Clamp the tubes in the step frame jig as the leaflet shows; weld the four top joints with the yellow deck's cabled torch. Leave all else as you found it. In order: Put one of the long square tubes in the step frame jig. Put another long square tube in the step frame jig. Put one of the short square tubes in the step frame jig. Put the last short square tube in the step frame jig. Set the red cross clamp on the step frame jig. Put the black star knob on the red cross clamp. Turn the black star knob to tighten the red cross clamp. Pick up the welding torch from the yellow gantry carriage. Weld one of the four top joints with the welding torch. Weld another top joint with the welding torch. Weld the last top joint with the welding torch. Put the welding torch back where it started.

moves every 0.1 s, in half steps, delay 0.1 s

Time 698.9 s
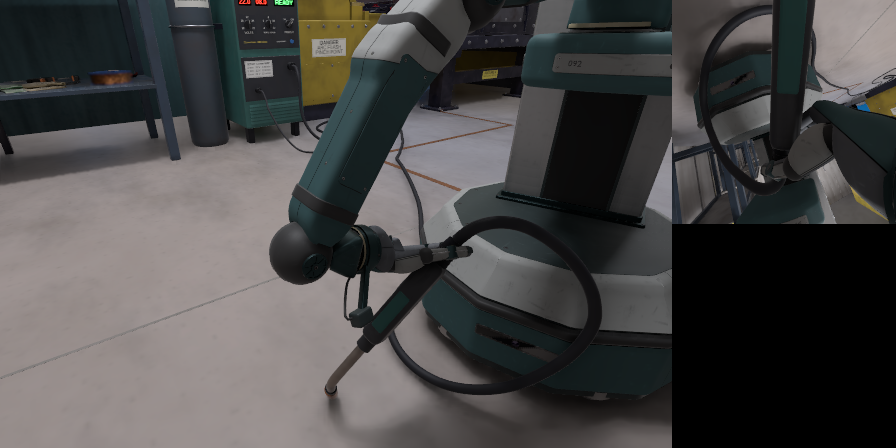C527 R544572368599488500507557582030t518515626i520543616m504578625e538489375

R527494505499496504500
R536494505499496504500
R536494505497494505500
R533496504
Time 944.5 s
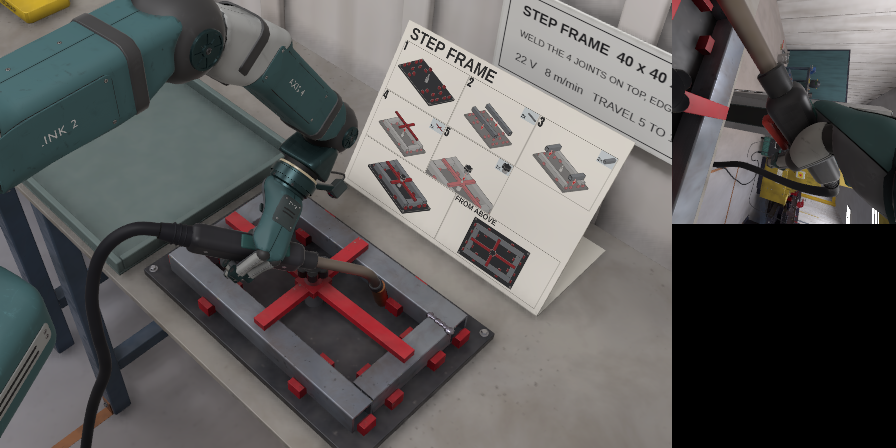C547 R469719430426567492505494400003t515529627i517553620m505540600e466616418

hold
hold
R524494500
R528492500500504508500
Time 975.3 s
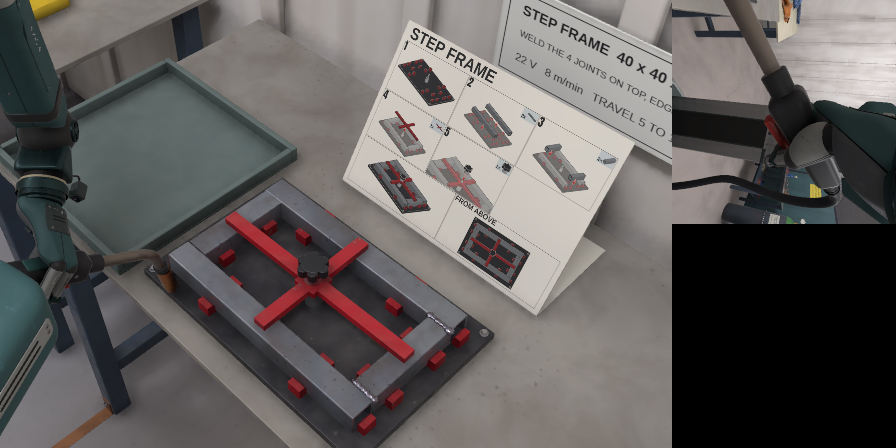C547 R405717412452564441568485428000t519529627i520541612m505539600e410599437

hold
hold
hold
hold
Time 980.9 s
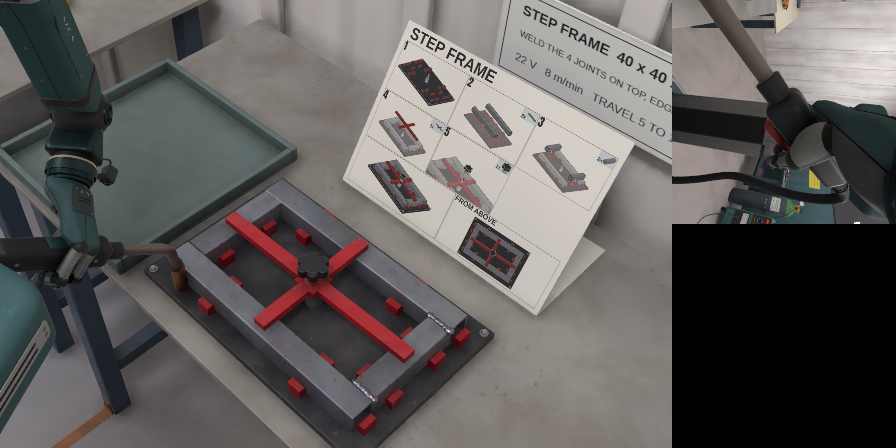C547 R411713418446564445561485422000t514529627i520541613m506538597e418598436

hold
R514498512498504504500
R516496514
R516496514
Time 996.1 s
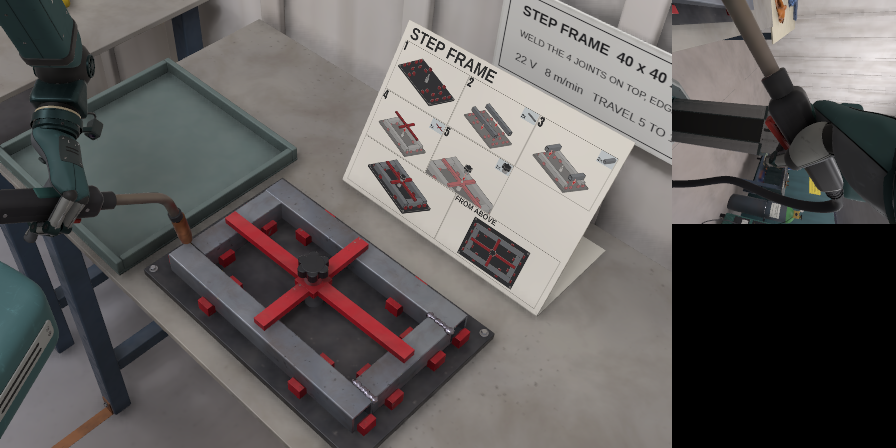C547 R408704431450565443564485425000t519529627i520537606m505538598e413594435

R504494500
hold
hold
R504494498
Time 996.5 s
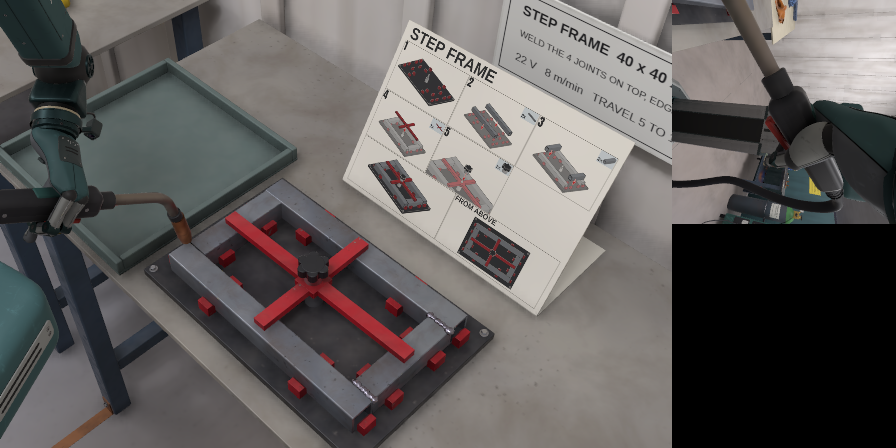C547 R408704431450565443565485425000t519529627i520537606m505538598e413594435

hold
hold
Ri500495493
Ri499494493
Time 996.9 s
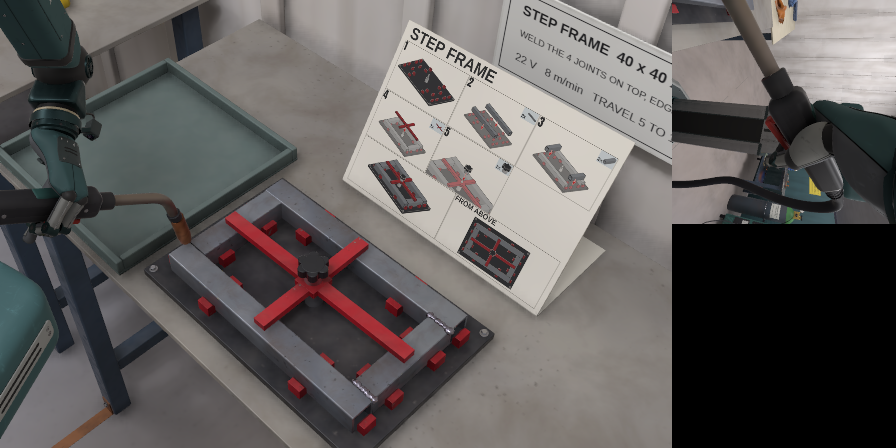C547 R408704431450565443565485425000t519529627i520536605m505538598e412594435

hold
hold
hold
hold
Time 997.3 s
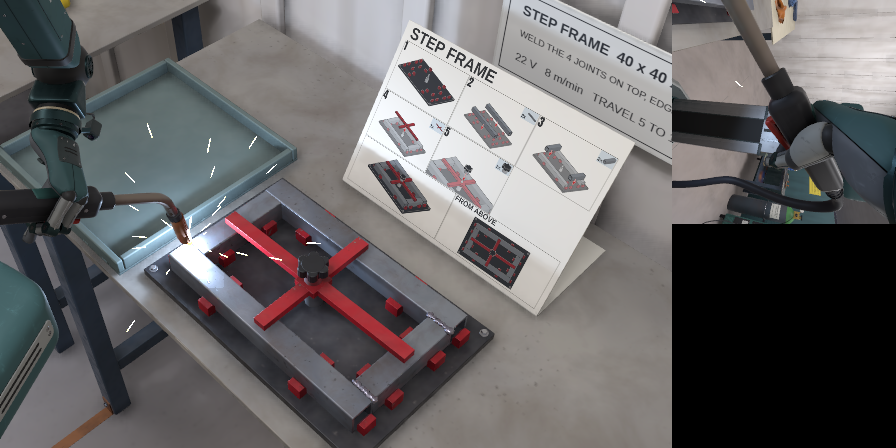C547 R408704431450565443565485425000t519528627i519536604m505538598e412594435

Ri500495495
hold
hold
hold
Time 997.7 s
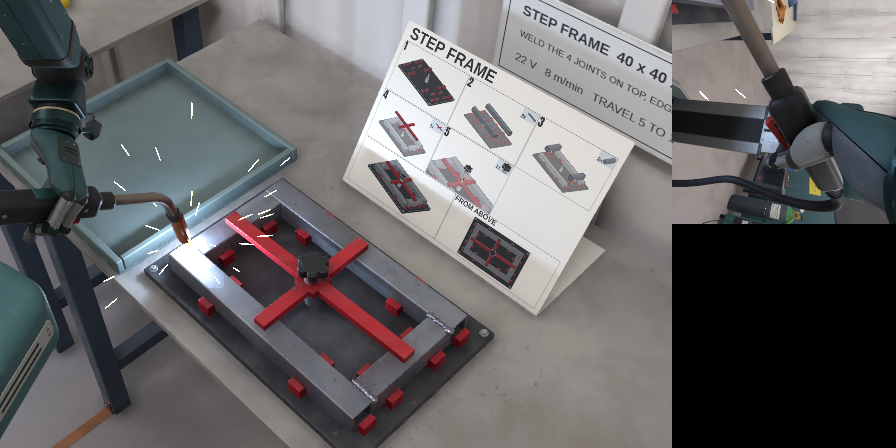C547 R408704431450566443565485425000t519528627i520536604m505538598e412594435

R506494498
hold
R508494498
hold
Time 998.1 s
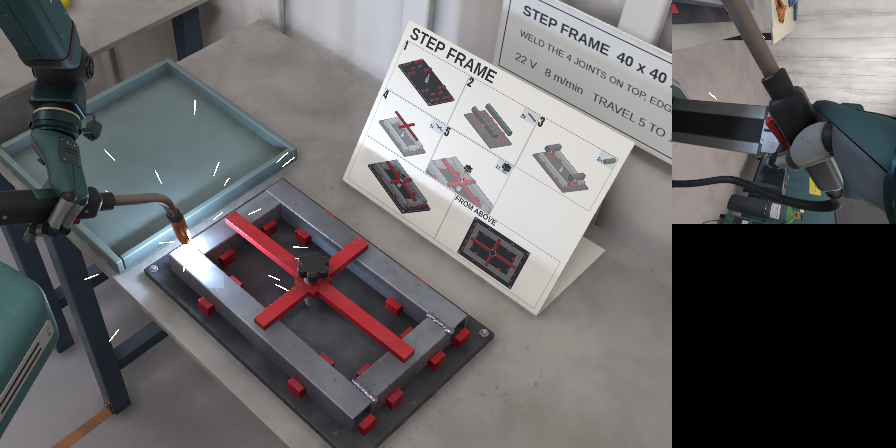C547 R408704431450565443564485425000t519528627i520536604m505538598e413594435

R508492498
hold
R506494496
R508494496
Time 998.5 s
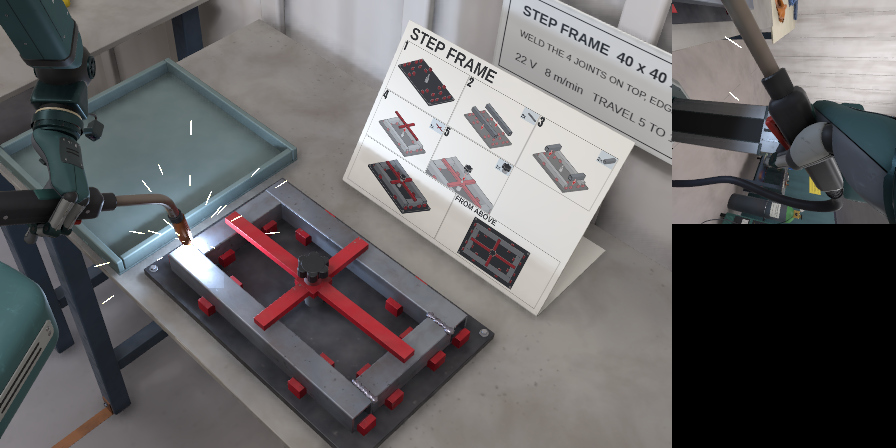C547 R408704430450565444564485425000t519528627i520536604m505538598e413594435

R508494498496502506500
R508492498
hold
R508494498
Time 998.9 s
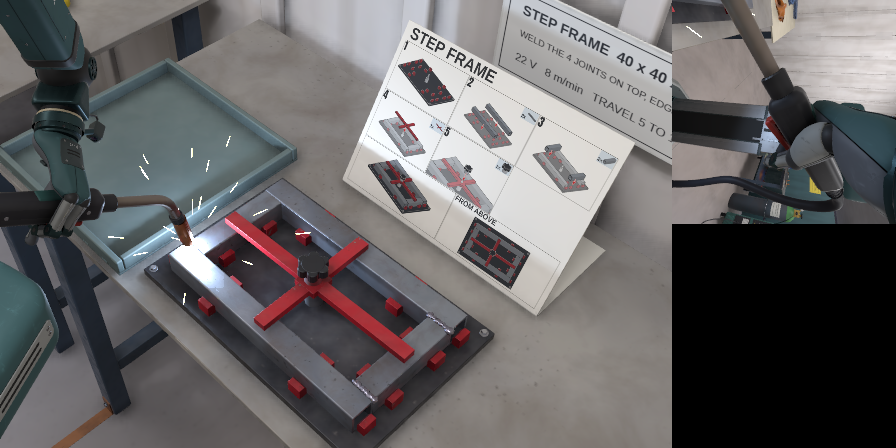C547 R409704430449566444564485425000t519528627i520536604m505538598e413594435

R508494498
R508494498496502508500
R508494498
R508494498496502506500
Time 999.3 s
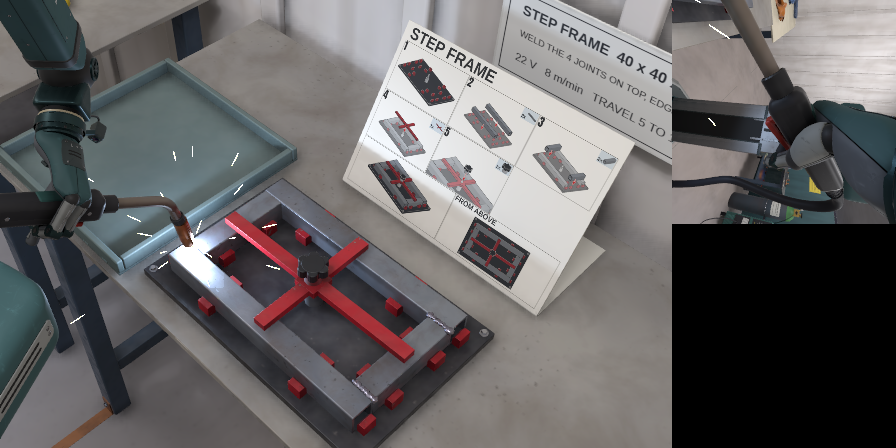C547 R409704429449565444563485424000t519528627i520536604m505538598e414594435

hold
R508492498
hold
R508494496496502506500
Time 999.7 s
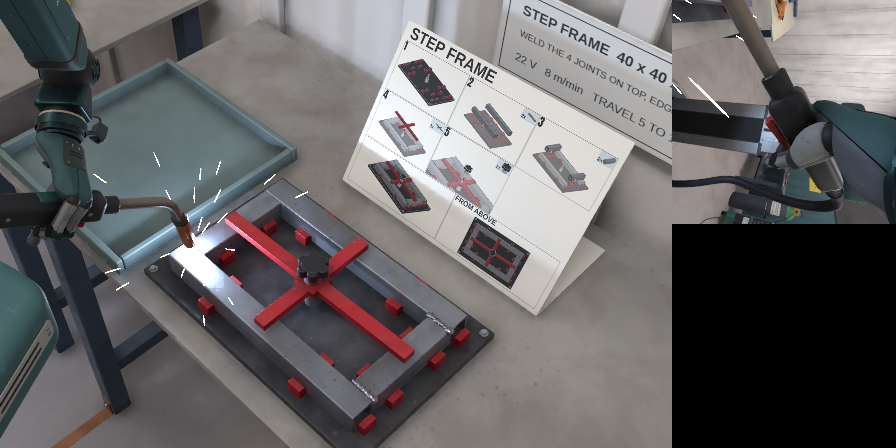C547 R409704429449566444563485424000t519528627i520536604m505538598e414593435

hold
R508494498
hold
R508494498496502508500
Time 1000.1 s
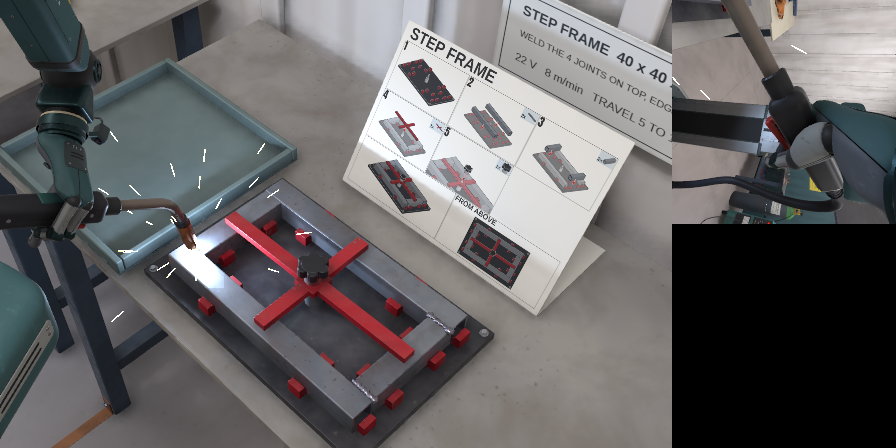C547 R410704429449566445562484423000t519528627i520536604m505538598e415593435

hold
R508494496
R506492498496502506500
R506492498
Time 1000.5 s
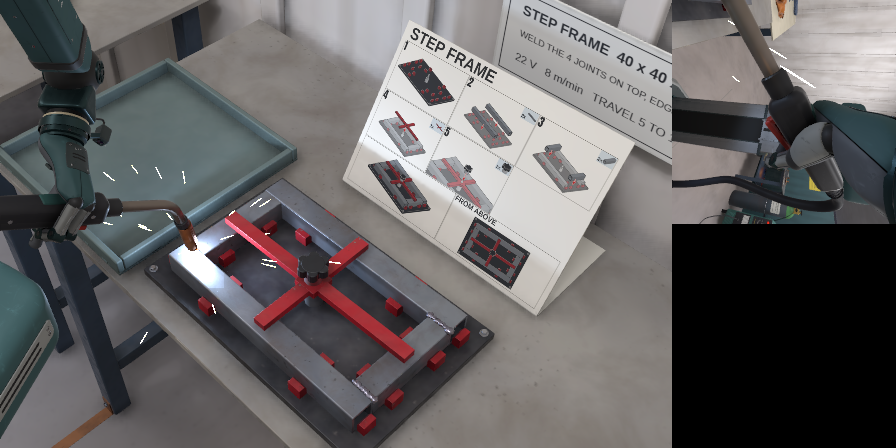C547 R410704428448565445562485423000t519528627i520536604m505538598e415593435

R506494498
R508494496
hold
R508492498496502506500
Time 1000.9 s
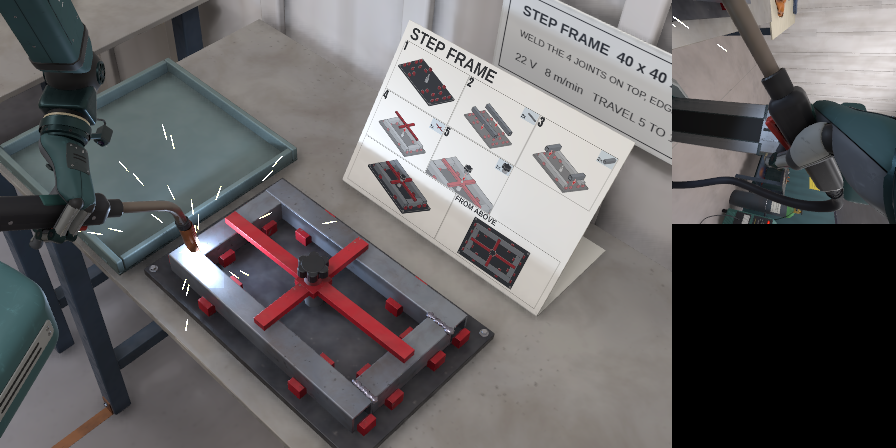C547 R410704428448565445562485423000t519528627i520536604m505538598e416593435

hold
R508494498
R508494496496502508500
hold
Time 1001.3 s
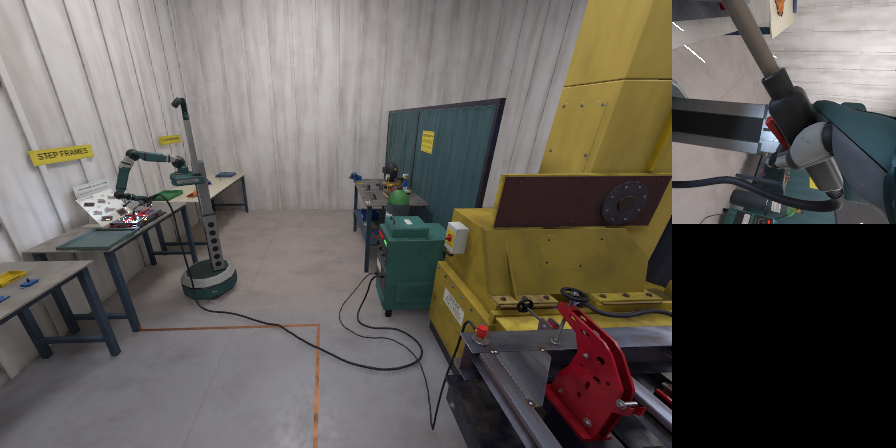C522 R081681819575565505507484599000t519528627i520536604m505538598e072570817

hold
R497494506
hold
R495494507499502493500
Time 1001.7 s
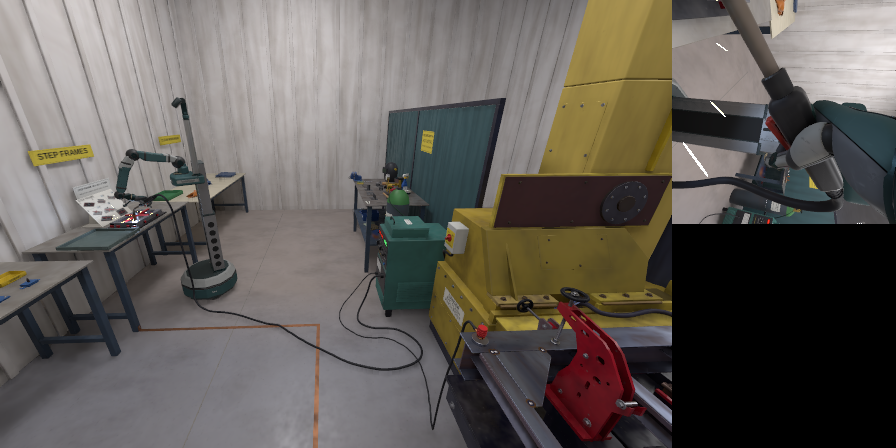C522 R081681820576565505507485599000t519528627i520536604m505538598e072570818

R495492507
R497492508
hold
R495494507498502491500
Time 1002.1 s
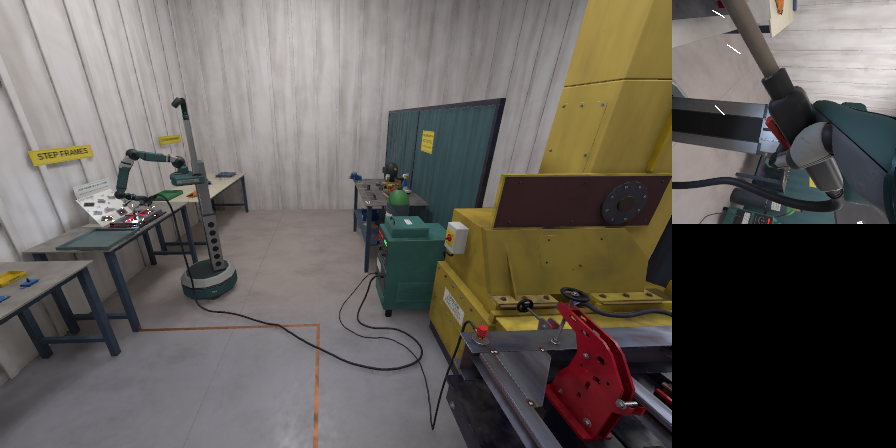C522 R081681820575565505508484598000t519528627i520536604m505538598e072570818

R495494507
R495494507
R497494506499502493500
hold
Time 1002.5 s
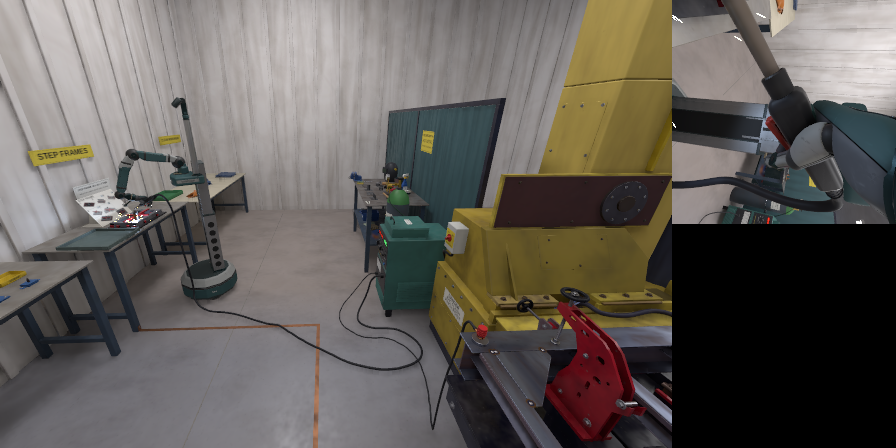C522 R081681821576565504508484598000t519528627i520536604m505538598e071570818

hold
Ri500502505
Ri500503505
Ri500504505
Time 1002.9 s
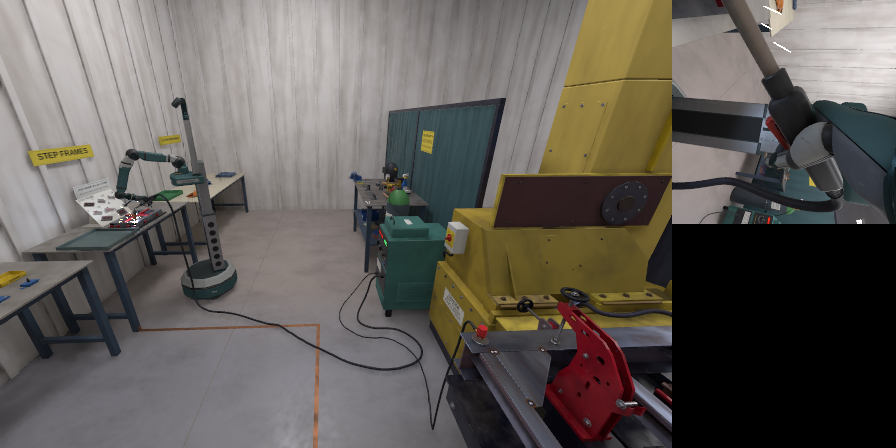C522 R081681821576565504508484598000t519529627i520538608m505538598e071570818

Ri500505505
hold
Rt498511498i500502503
Ri500499502
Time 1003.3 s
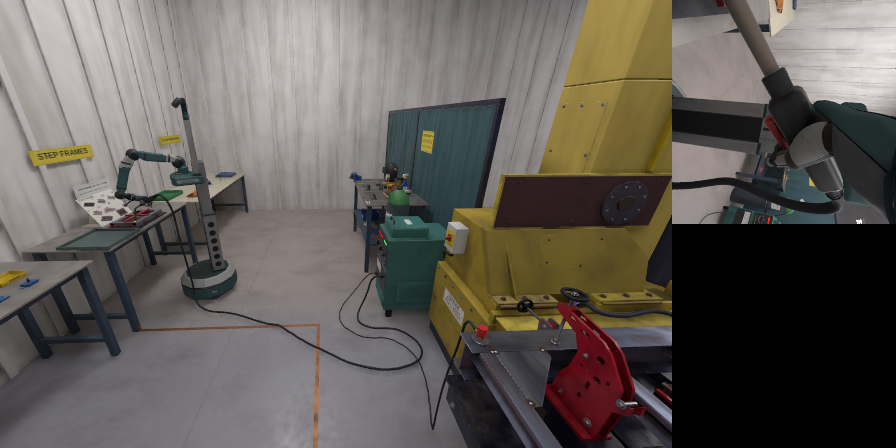C522 R081681821576565504508484598000t518529627i520543614m505538598e071570818

hold
hold
hold
R490478501496502493500
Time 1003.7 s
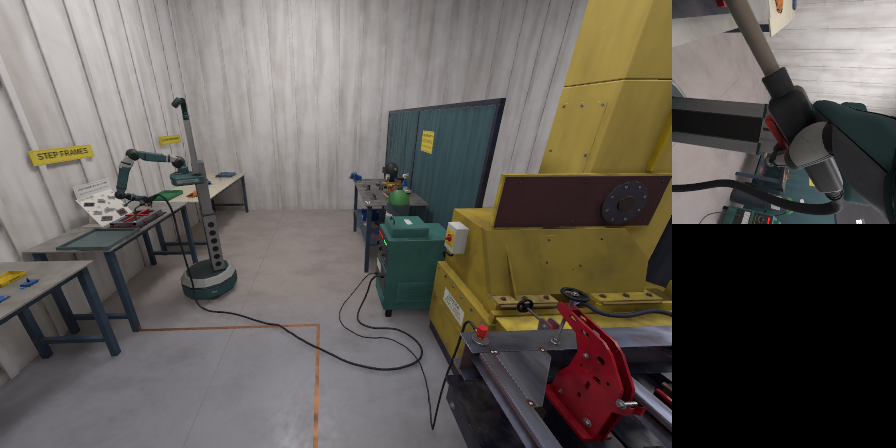C522 R081681821576565504508484598000t519529627i520542615m505538598e071570818

R479464498495502494500
R458464487493506495500
R437476479493508495500
R422488474493510495500
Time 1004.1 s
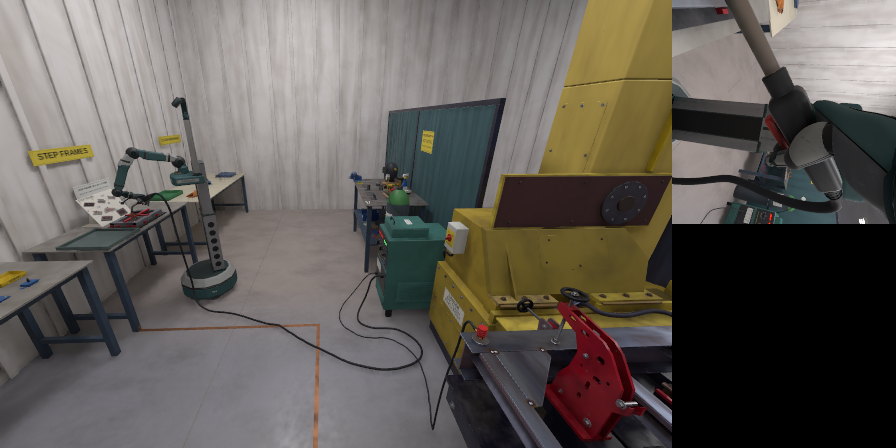C522 R074676817574567500511487599000t519529627i520542615m505538599e070568821

R418494475492510497500e470530514
R416500476492510497500e467536511
R417504478493510498500
R424512483494508497500
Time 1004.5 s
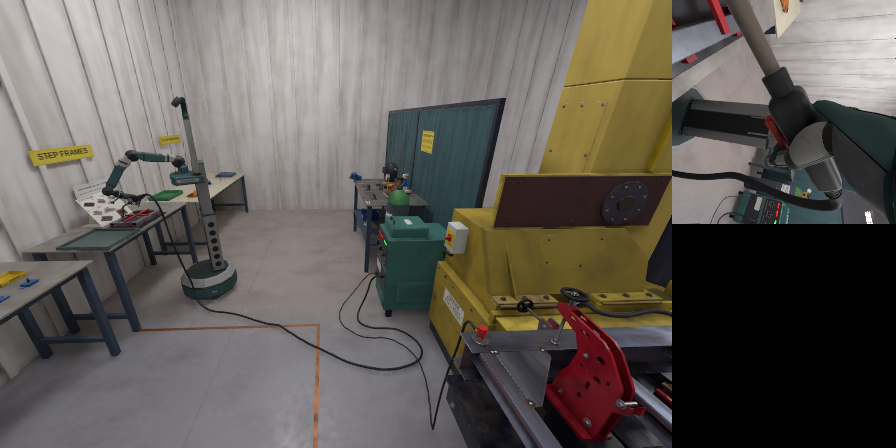C522 R057677810572570494517491598000t518529627i520542615m505538599e065575822

R434512487494508497500
R448508491
R459512497
R466516499497504494500
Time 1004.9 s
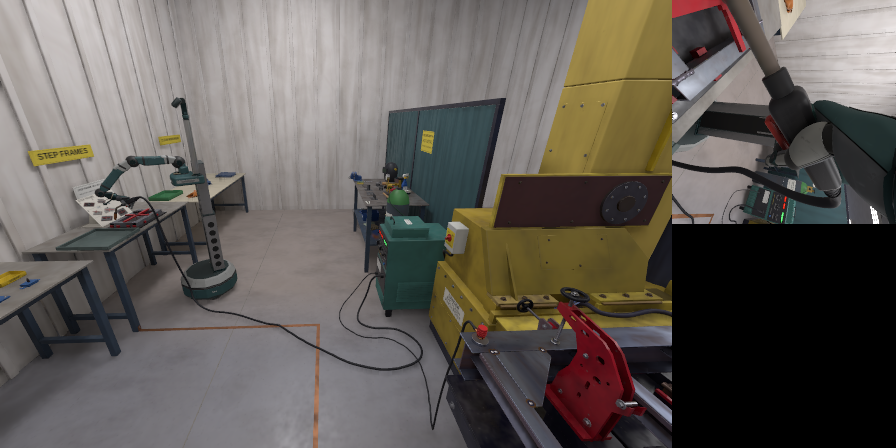C522 R047681805570571491520493598000t518529627i520542615m505539599e063587823

R470516500497504494500
R481508506
R490500509
hold
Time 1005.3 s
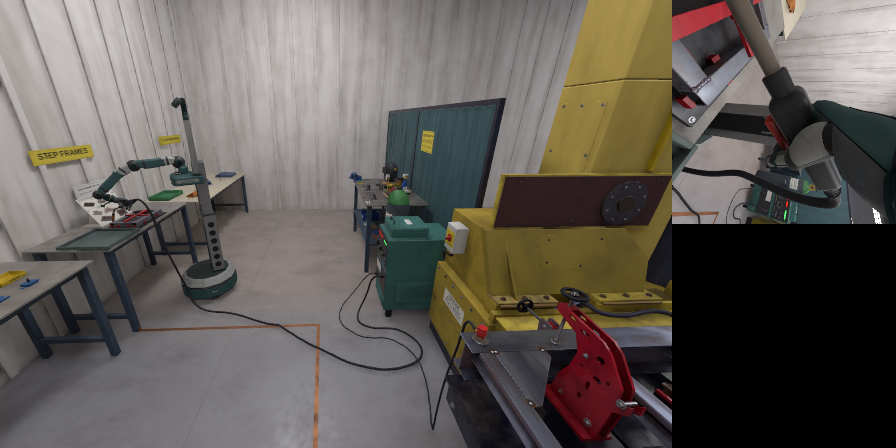C522 R044684804569572490521493598000t518529627i520542615m505539599e062594824

hold
hold
hold
hold
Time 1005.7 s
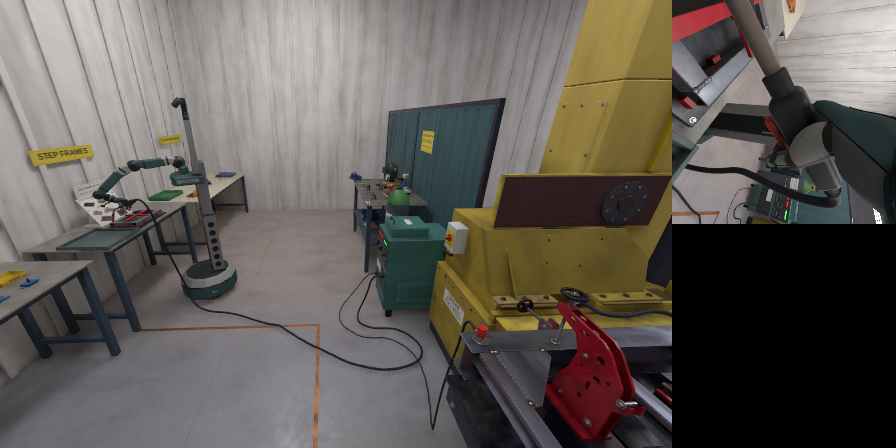C522 R044684804569572490521493598000t518529627i520542615m505539599e062594824

hold
hold
hold
R498500521498504491500
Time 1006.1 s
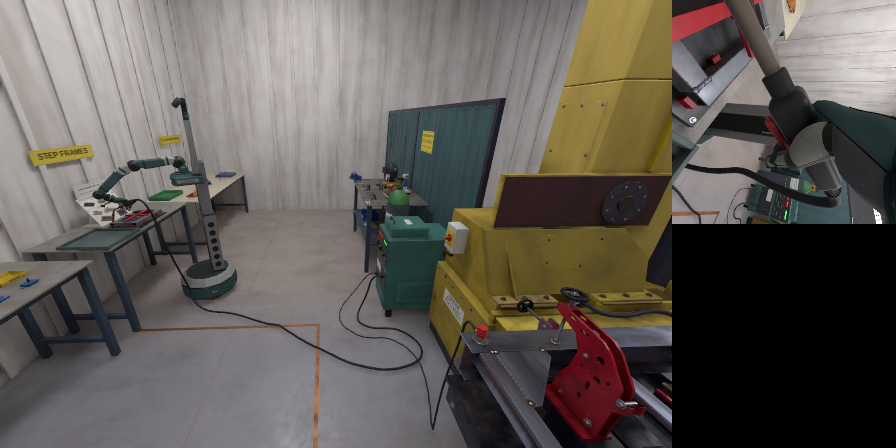C522 R044684804569572490521493598000t518529627i520542615m505539599e062594824

R503508530
R500506527498504491500
hold
hold
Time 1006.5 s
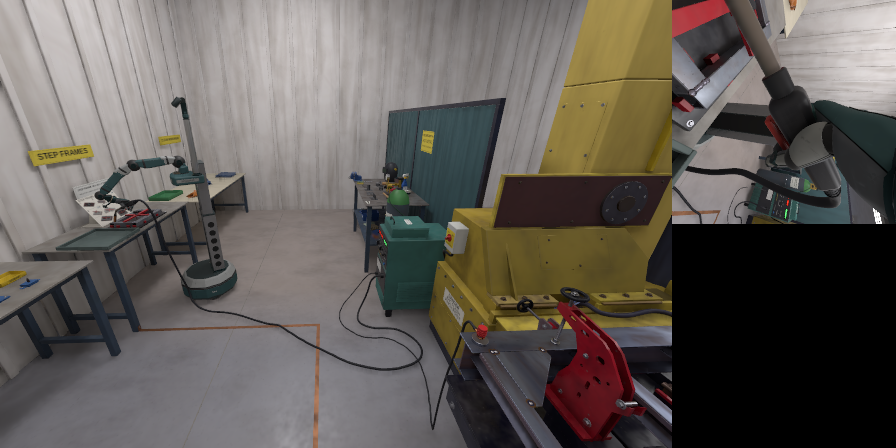C522 R045687807569572489522493597000t518529627i520542615m505539599e061593825

hold
hold
hold
Ri500495495
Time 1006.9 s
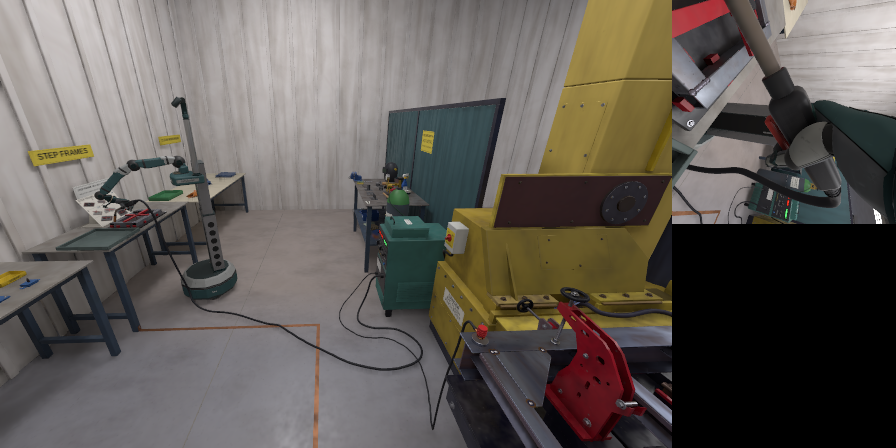C522 R045687806569572489522493597000t518529627i520541615m505539599e062593825

Ri499494494
Ri500495496
Ri500498499
hold
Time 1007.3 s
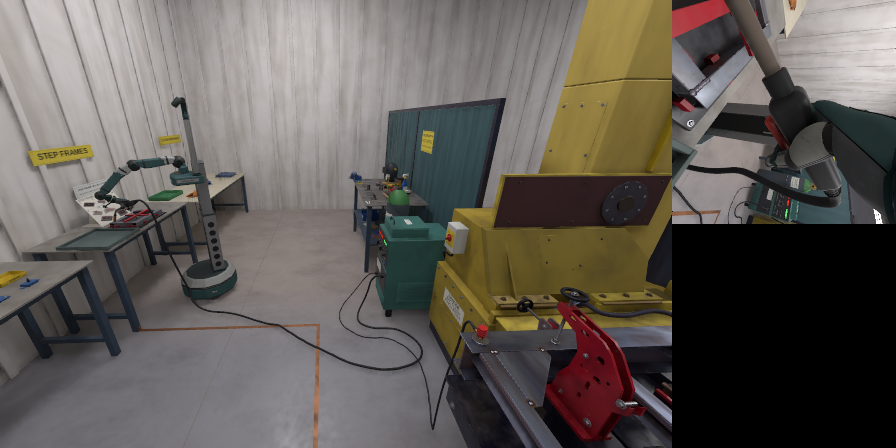C522 R045687806569572489522493597000t518529627i520539612m505538599e062593825

hold
Ri500499499
hold
hold
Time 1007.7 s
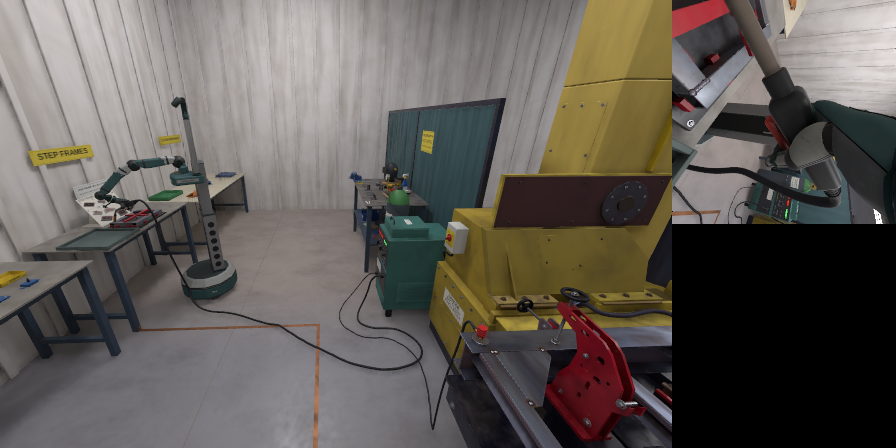C522 R045687806569572489522493597000t518529627i520539612m505538599e062593825

Ri499495494
hold
hold
Ri500496497
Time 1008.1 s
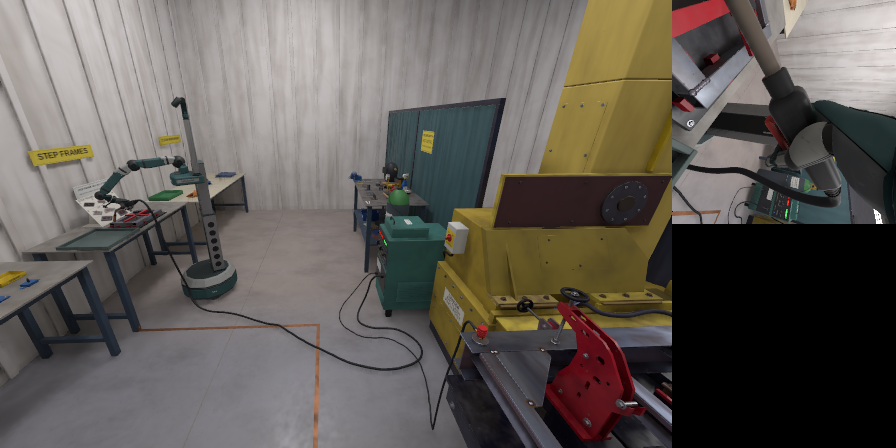C522 R045687806569572489522493597000t517529627i520538610m505538599e062593825

hold
hold
hold
hold
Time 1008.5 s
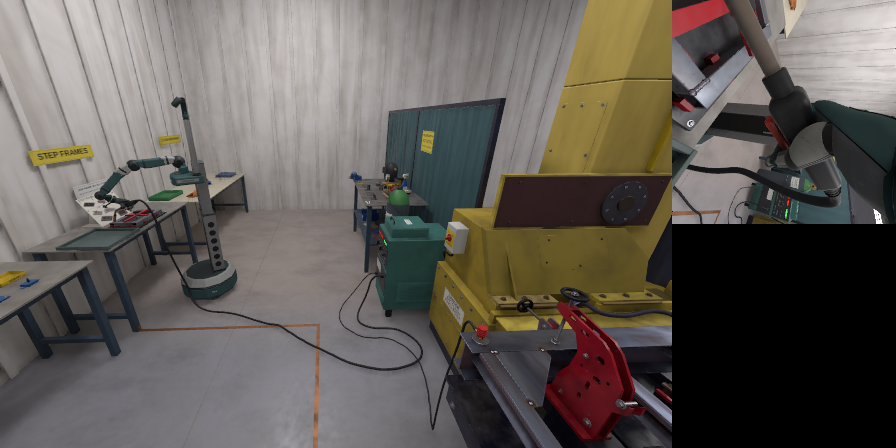C522 R045687806569572489522493597000t517529627i520538610m505538599e062593825

hold
R495492513
hold
hold
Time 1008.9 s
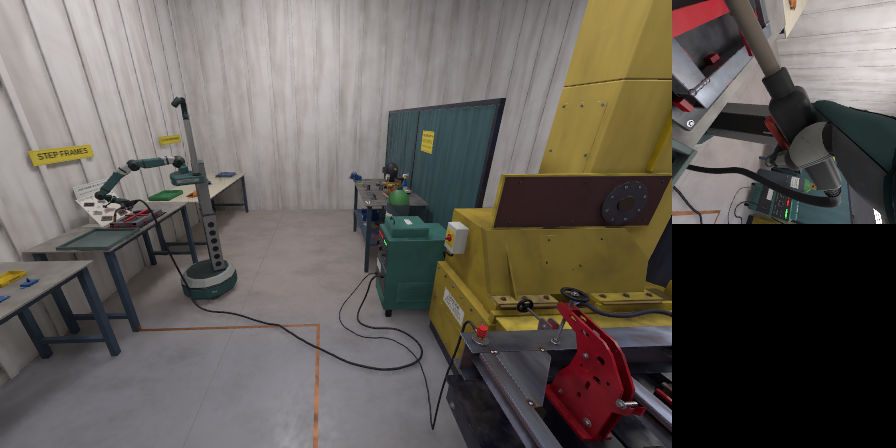C522 R045687806569572489522493597000t517529627i520538610m505538599e062593825

hold
Ri499495494
hold
hold
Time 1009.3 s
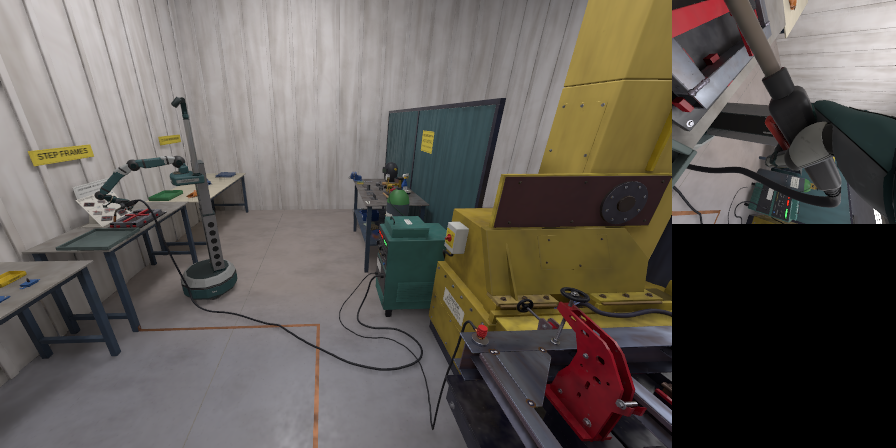C522 R045687806569572489522493597000t517528627i520537609m505538599e062593825

hold
hold
hold
hold
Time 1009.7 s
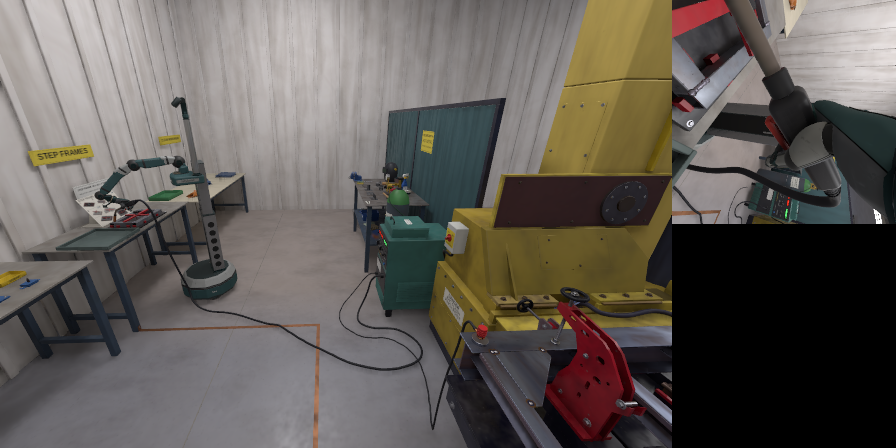C522 R045687806569572489522493597000t517528627i520537608m505538599e062593825

hold
hold
Ri499495493
hold
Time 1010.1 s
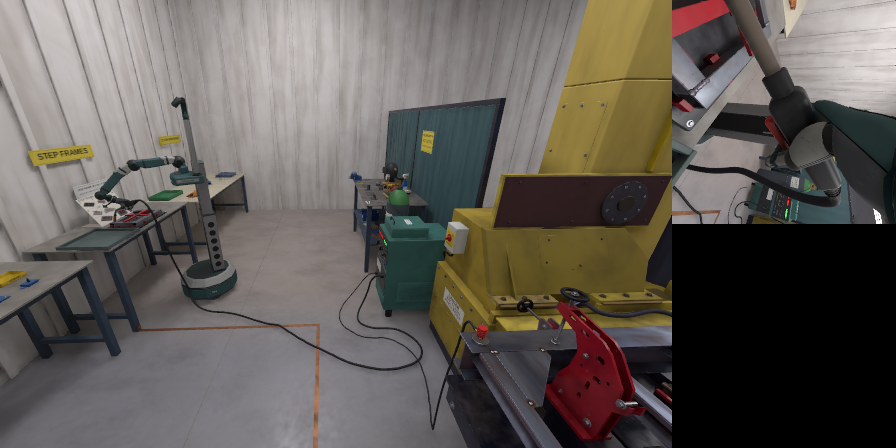C522 R045687806569572489522493597000t517528627i520537608m505538599e062593825

hold
Ri500495495
hold
hold
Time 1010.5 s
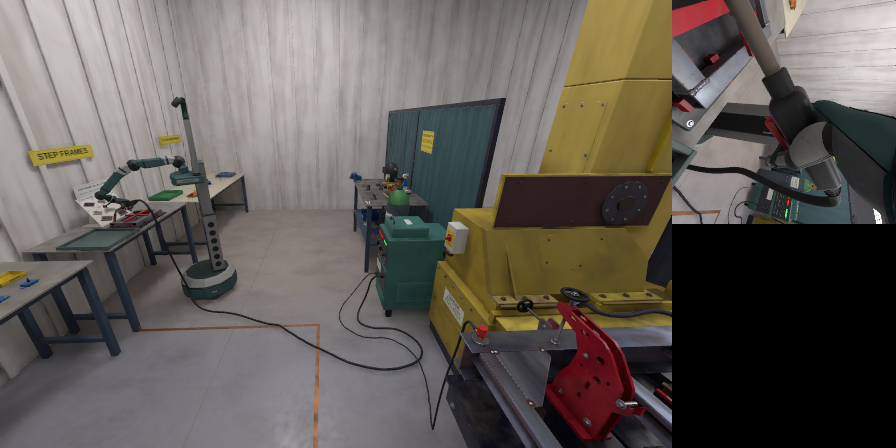C522 R045687806569572489522493597000t517529627i520537607m505538599e062593825

Ri499495495
hold
hold
Ri499494493
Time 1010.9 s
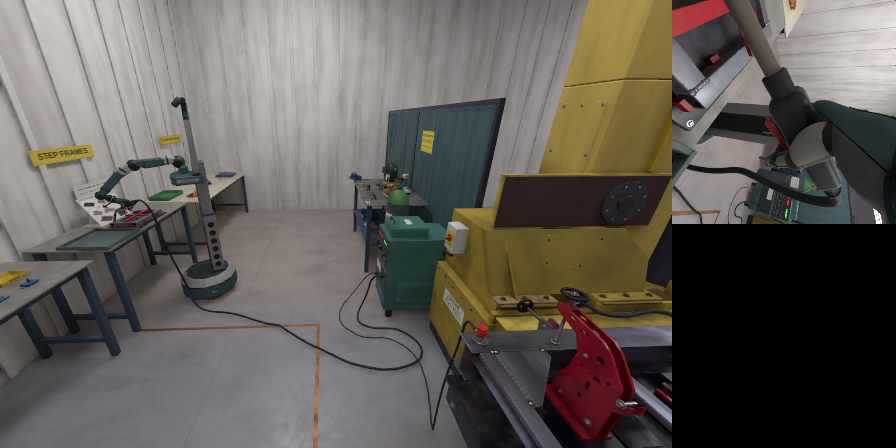C522 R045687806569572489522493597000t517529627i520537606m505538599e062593825

hold
hold
hold
hold
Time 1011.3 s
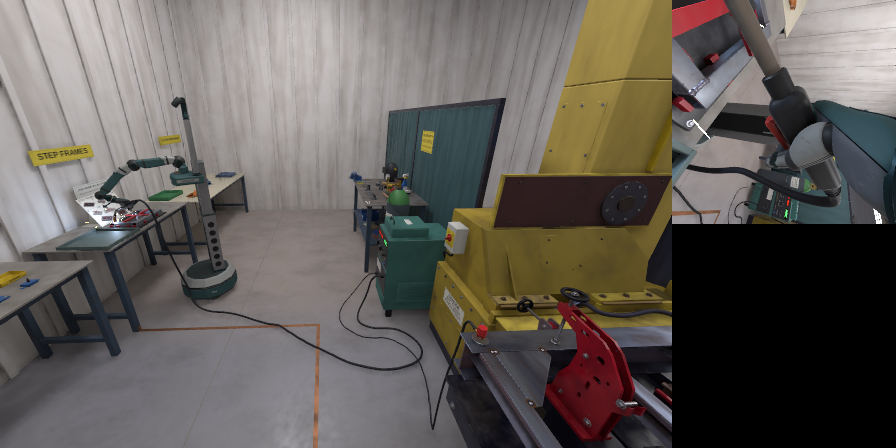C522 R045687806569572489522493597000t517529627i520536605m505538599e062593825

hold
hold
hold
R497492511499502490500
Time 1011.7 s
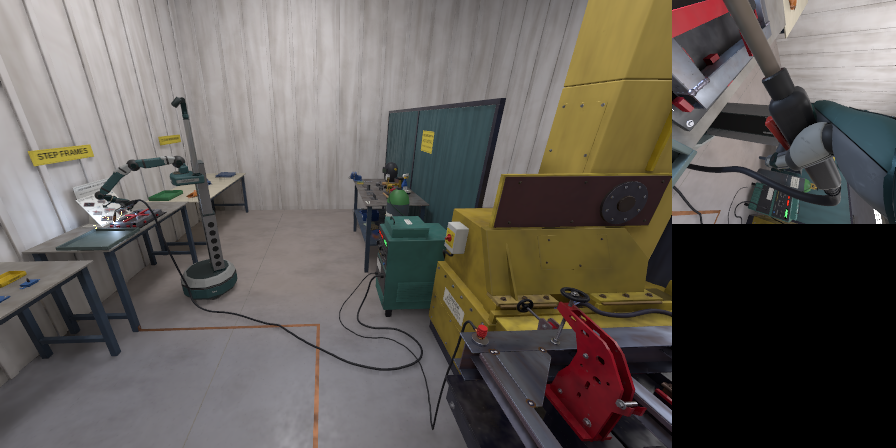C522 R045687806569572489522493597000t517529627i520536605m505539599e062592825

hold
hold
hold
R494492511
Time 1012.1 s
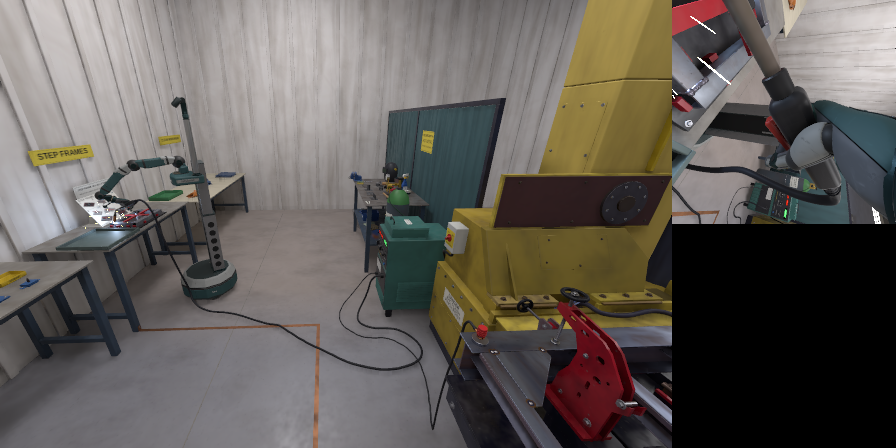C522 R045687807569571490522493597000t517528627i519536605m505539599e062593825

hold
hold
R494492511
R494492514498504491500
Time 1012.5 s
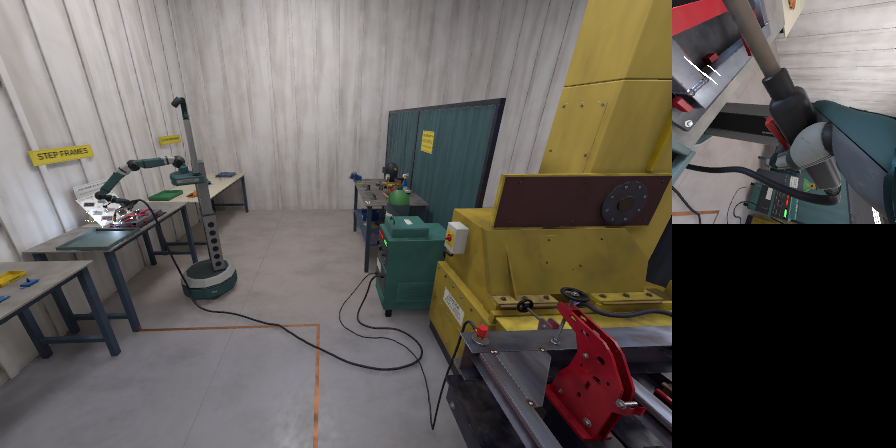C522 R045687807569571489522493597000t517528627i519536604m505539599e061593825

hold
R494492514
R495492513
R495492513
